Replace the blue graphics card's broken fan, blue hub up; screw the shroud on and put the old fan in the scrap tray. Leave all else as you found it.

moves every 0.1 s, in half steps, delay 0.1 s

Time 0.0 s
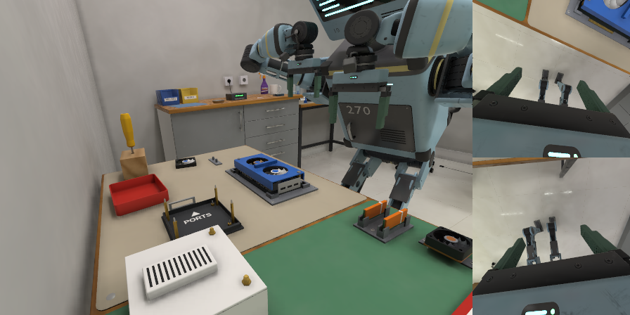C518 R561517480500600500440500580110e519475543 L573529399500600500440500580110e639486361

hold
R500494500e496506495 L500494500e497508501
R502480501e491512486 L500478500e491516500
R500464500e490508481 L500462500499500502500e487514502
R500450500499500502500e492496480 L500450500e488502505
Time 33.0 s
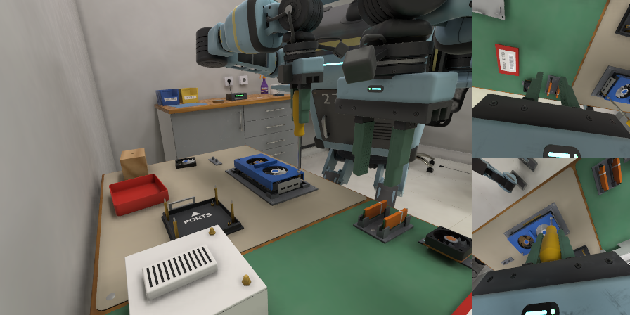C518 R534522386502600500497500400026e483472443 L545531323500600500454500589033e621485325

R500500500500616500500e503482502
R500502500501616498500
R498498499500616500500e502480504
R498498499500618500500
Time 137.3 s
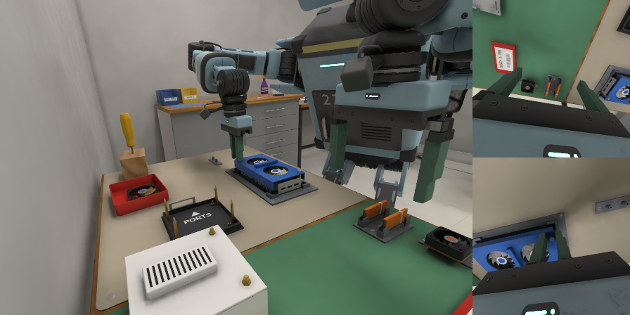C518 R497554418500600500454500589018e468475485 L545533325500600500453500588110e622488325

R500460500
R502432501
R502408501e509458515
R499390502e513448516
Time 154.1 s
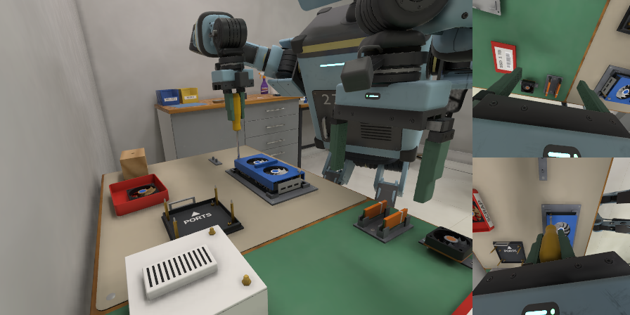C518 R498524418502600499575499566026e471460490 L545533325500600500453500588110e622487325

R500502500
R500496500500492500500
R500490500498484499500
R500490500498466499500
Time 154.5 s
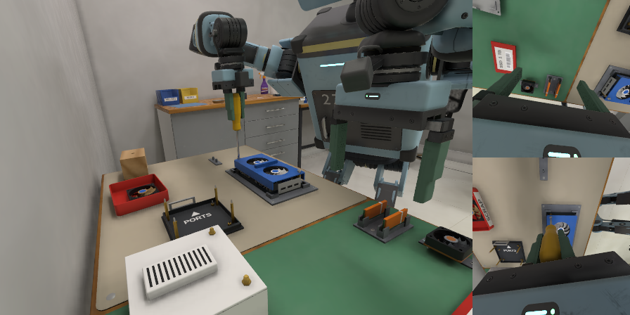C518 R498523418502600499572499570026e471461490 L545533325500600500453500588110e622487325

R500496500500446500500
R500498500500418500500e498504499
R502498501500396500500
R502500501500386500500
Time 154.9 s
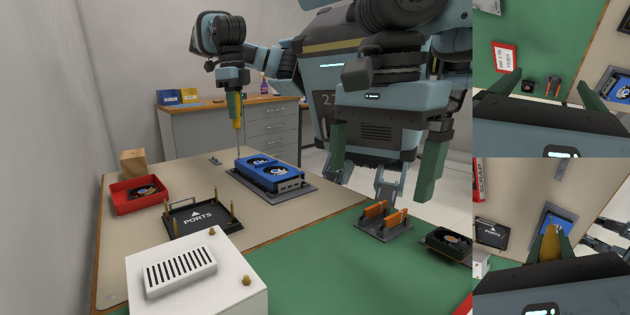C518 R497523418502600500533500594026e471462490 L545533325500600500453500588110e622487325

R500500500500384500500e497510495
R499500502500384500500
R499500502500382500500
R500500500500384500500e497512495
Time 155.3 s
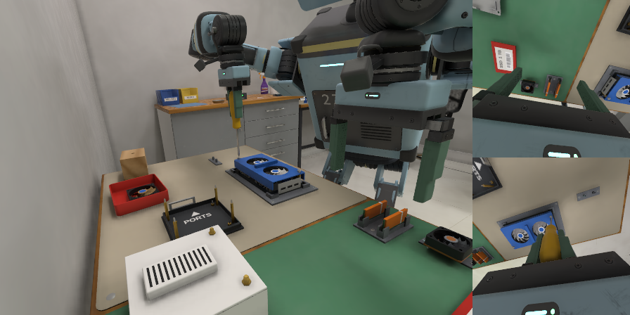C518 R497523419502600501442500581026e470465489 L545533325500600500453500588110e622487325

R500500500500384500500
R500500500499382502500e499506494
R499500502500384500500
R500498500500382500500e498506499
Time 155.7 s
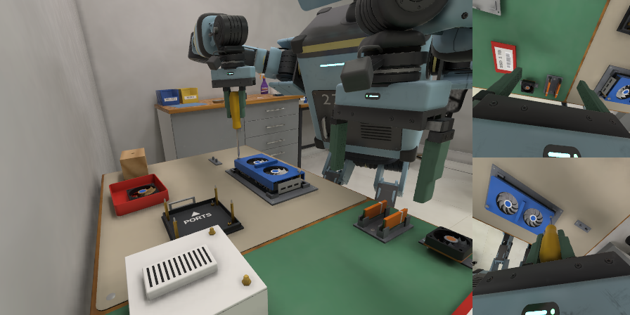C518 R497523419500600502402500519026e469467489 L545533325500600500453500588110e622487325

R500500500500384500500
R500500500500384500500
R498500499500382500500e497510500
R498500499499382502500
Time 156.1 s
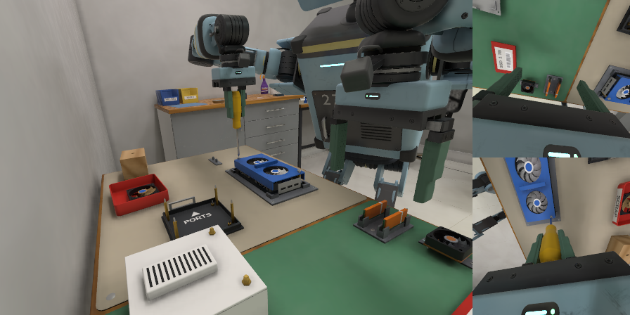C518 R497523419499600501429500430026e469470488 L545533325500600500453500588110e622487325

R500500500499384502500e499508502
R500500500500384500500
R498500499500384500500e499508502
R498500499500384500500
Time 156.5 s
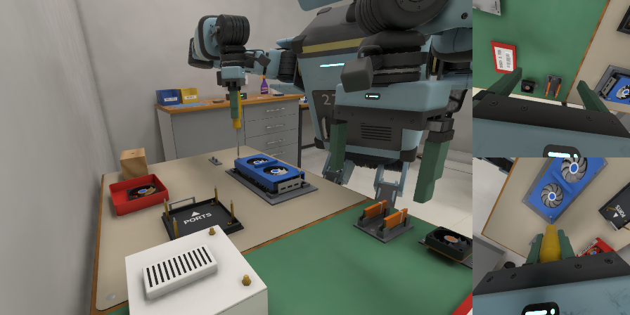C518 R497523418498600499506500400026e468472489 L545533325500600500453500588110e622487325

R500500500500388500500
R500500500500408500500e499508502
R500500500500432500500
R501506498500462500500
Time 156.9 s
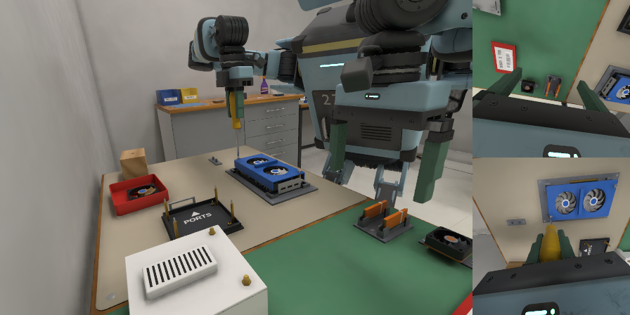C518 R497523418499600499564500423026e468474489 L545533325500600500453500588110e622488325

R501512498500490500500
R500512500500524500500
R500506500500552500500
R499504502500582500500e502492501
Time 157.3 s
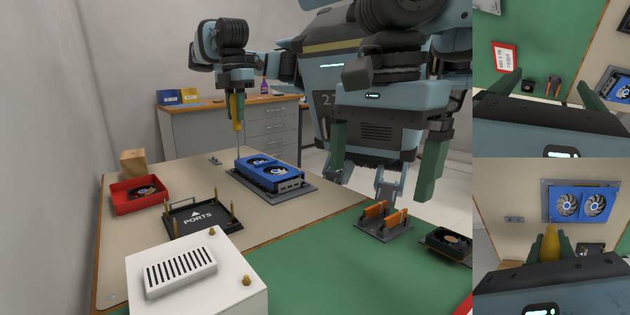C518 R497524418499600499558500419026e468474489 L545533325500600500453500588110e622488325

R499504502500606500500
R499504502500618500500e503486500
R500504500502618501500
R500504500502620501500
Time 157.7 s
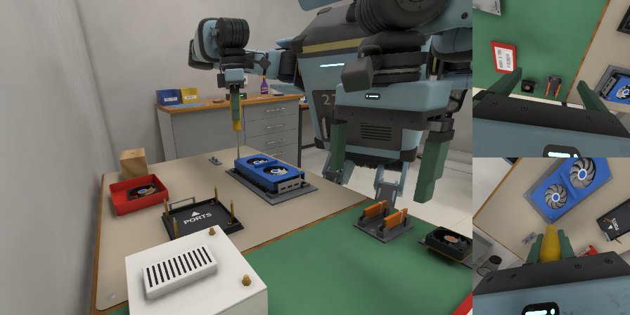C518 R497524418498600500482500402026e468472489 L545533325500600500453500588110e622488325

R499504502500620500500e502492497
R499504502500620500500
R499504502500620500500e503488500
R502504501500620500500
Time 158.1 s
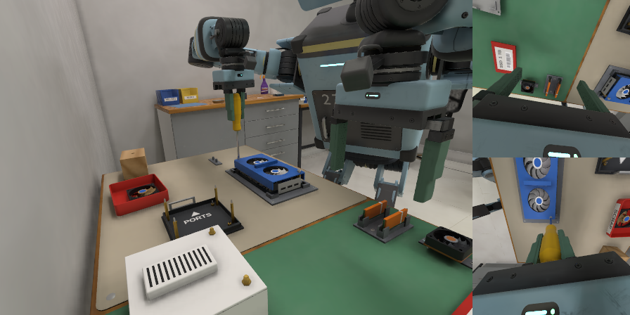C518 R497524418499600501413500450026e469470488 L545533325500600500453500588110e622487325

R502504501500618500500
R500504500500618500500e503490500
R500504500501620498500
R500504500501620498500e504488498
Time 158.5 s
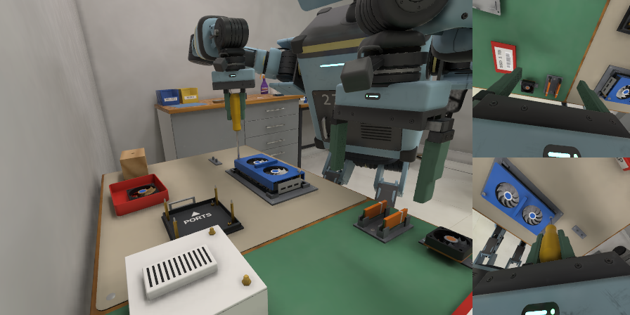C518 R497524418500600501406500534026e469468489 L545533325500600500453500588110e622488325

R502504501500620500500
R502504501500620500500
R500504500500618500500e503490502
R500504500501620498500
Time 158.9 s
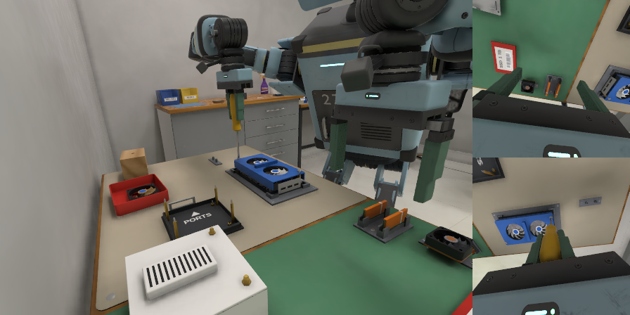C518 R497524418501600501464500593026e470466489 L545533325500600500453500588110e622488325

R500504500500620500500e505484504
R500504500500618500500
R500504500500616500500
R500504500500596500500
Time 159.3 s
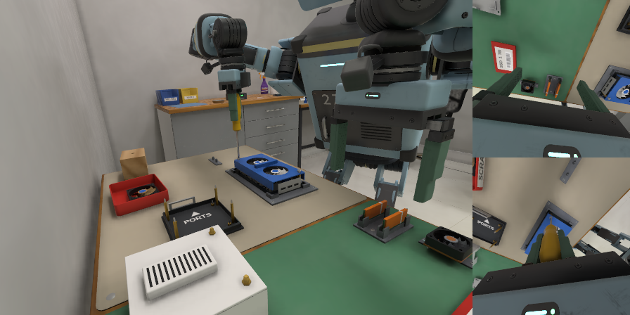C518 R498524418502600499548500588026e470463490 L545533325500600500453500588110e622487325

R500504500500570500500e503490502
R500504500500540500500
hold
hold
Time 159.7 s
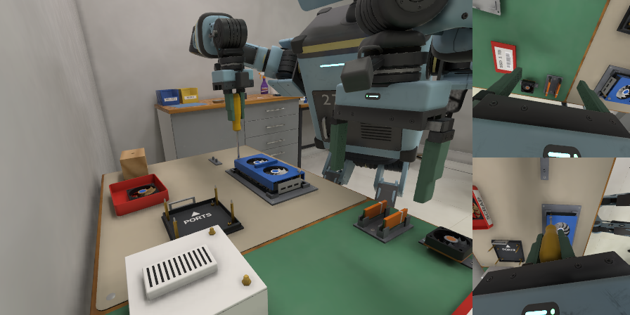C518 R498524418501600499573500568026e471462490 L545533325500600500453500588110e622488325

hold
R500496500500494500500
R500490500500484500500
R500490500500466500500
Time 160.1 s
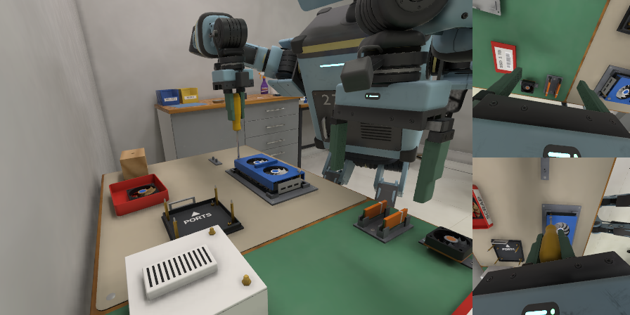C518 R498523418501600499569500572026e471462490 L545533325500600500453500588110e622488325

R500496500500446500500
R500500500500420500500e497506500
R500500500500398500500
R500498500500386500500
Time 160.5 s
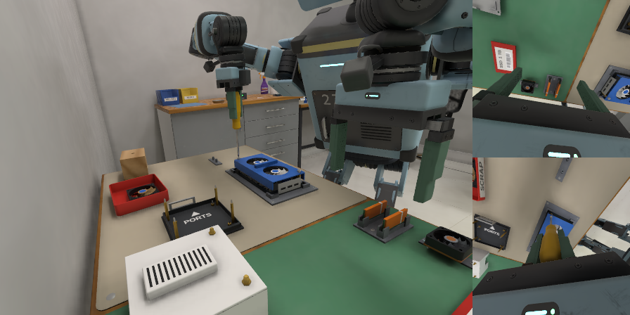C518 R497523418502600499521500598026e470463490 L545533325500600500453500588110e622487325

R500500503501382498500e497514495
R499500502502382501500
R500500500500384500500e499506492
R500500500500384500500
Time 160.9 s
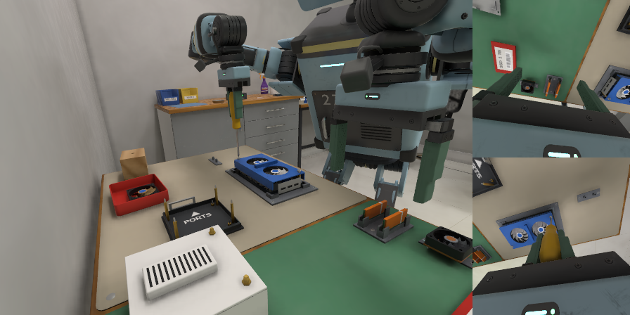C518 R497523419501600501440500580026e470466489 L545533325500600500453500588110e622487325

R500500500500382500500
R499500502500384500500e498510496
R499500502500384500500
R500500500500384500500e498506499
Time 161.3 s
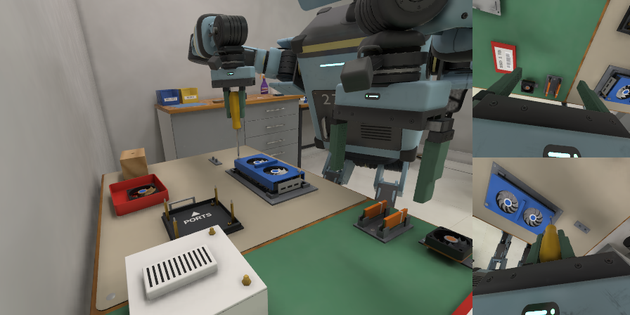C518 R497523419500600502400500506026e469468489 L545533325500600500453500588110e622487325

R500500500500384500500
R500498500500384500500
R500500500500384500500e498508499
R498500499499384502500
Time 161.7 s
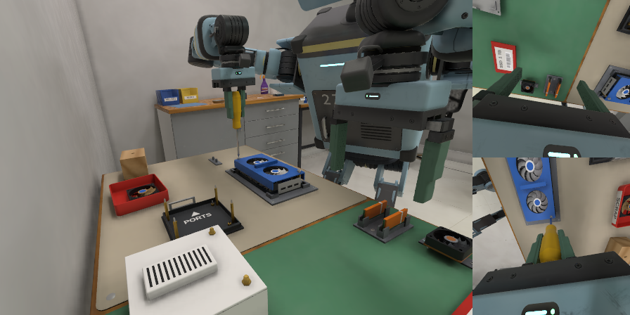C518 R497523419499600501430500428026e469471488 L545533325500600500453500588110e622487325

R498500499499384502500
R500500500500382500500e499508502
R500500500500384500500
R500500500500384500500
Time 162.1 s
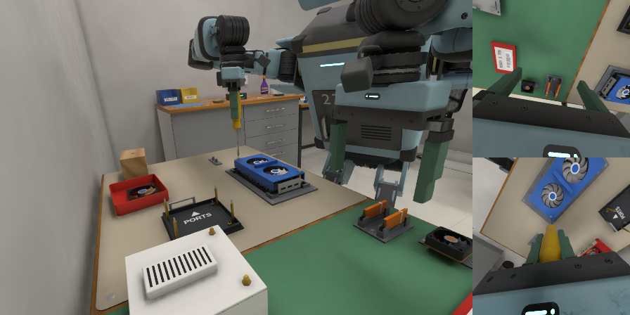C518 R497523418498600499509499400026e468473489 L545533325500600500453500588110e622487325

R500500500500388500500e500506500
R500498497500406500500
R501500498500432500500
R500508500500464500500
